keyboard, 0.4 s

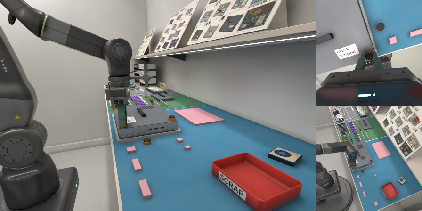R -124 191 554, 0 100 0, 7 0 -100, 24. Base. Camera 256, -1 24 97, 100 3 0

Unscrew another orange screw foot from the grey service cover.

> r1 e51 z15
